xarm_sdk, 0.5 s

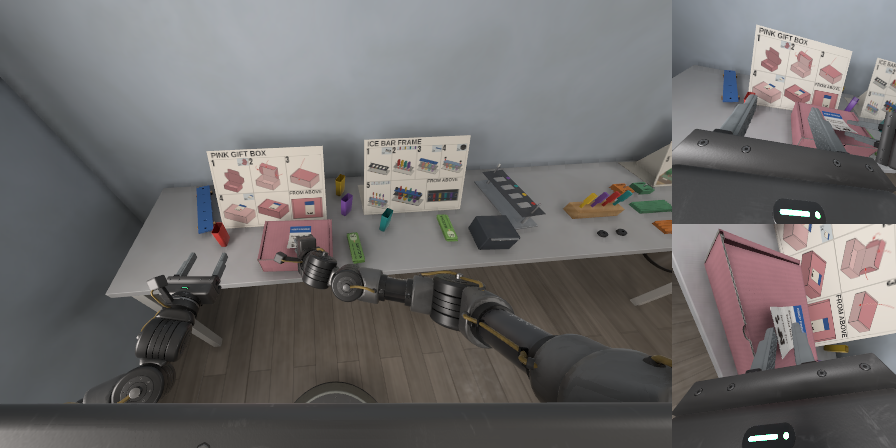R 566 122 980, 73 39 -56, 60 2 80, 22. L 458 336 1080, 99 0 -15, 0 -100 0, 72. Base. Head 0 50. Camera 127 1 1620, 64 0 -77, 0 -100 0
right.set_servo_cartesian([565.8, 121.6, 979.9, 125.1, -13.0, 109.2])
right.set_gripper_position(171)
left.set_servo_cartesian([458.2, 336.3, 1079.8, 179.6, -81.3, 0.2])
left.set_gripper_position(556)
base.move(0.0, 0.0, 0.0)
head.move(-0.1, 50.3)

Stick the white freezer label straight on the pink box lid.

right.set_servo_cartesian([547.1, 121.4, 1003.2, 125.0, -13.0, 109.3])
left.set_servo_cartesian([457.9, 336.1, 1080.0, 179.7, -81.3, 0.1])
head.move(-0.2, 50.3)
